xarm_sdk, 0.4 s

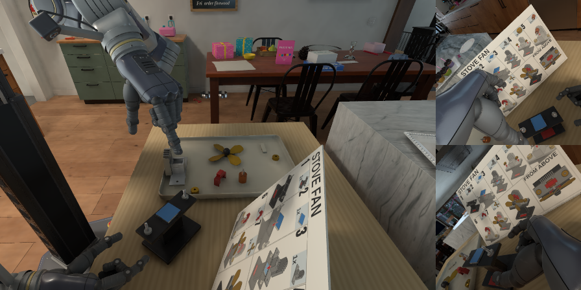R 532 -106 84, 15 97 -18, 99 -15 -1, 46, tips 15 5 124, 15 88 125, 6 44 74, -10 40 66, -21 39 60. L 550 -1 290, -1 -10 -100, -99 14 0, 71, tips 16 12 123, 16 -105 124, 6 -43 74, -10 -41 66, -21 -39 59. Base. Camera 801 -249 497, -37 74 -56, 90 45 -1
right.set_servo_cartesian([531.7, -106.3, 83.8, -178.3, -79.8, 79.5])
right.set_gripper_position(405)
right.move_thumb(15.0, 5.1, 124.3)
right.move_index(15.5, 88.2, 125.1)
right.move_middle(6.5, 43.6, 74.2)
right.move_ring(-9.8, 39.8, 65.9)
right.move_little(-21.1, 38.7, 60.0)
left.set_servo_cartesian([550.1, -1.5, 290.0, -179.8, -5.6, -98.3])
left.set_gripper_position(626)
left.move_thumb(15.5, 11.6, 123.2)
left.move_index(15.6, -104.8, 124.1)
left.move_middle(6.2, -43.5, 73.8)
left.move_ring(-9.5, -40.5, 65.6)
left.move_little(-21.4, -39.0, 59.4)
base.move(0.0, 0.0, 0.0)

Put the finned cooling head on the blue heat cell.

right.set_servo_cartesian([535.0, -85.6, 84.2, -178.5, -79.8, 79.7])
right.set_gripper_position(408)
right.move_thumb(15.0, 4.8, 124.3)
right.move_index(15.5, 88.4, 125.1)
right.move_middle(6.5, 43.6, 74.3)
right.move_ring(-9.8, 40.4, 65.7)
right.move_little(-20.9, 38.6, 60.1)
left.set_servo_cartesian([546.2, 35.9, 264.0, -174.2, -2.9, -105.8])
left.set_gripper_position(363)
left.move_thumb(14.9, -10.2, 123.7)
left.move_index(14.9, -83.8, 125.0)
left.move_ring(-9.5, -40.5, 65.7)
left.move_little(-21.6, -39.2, 59.3)
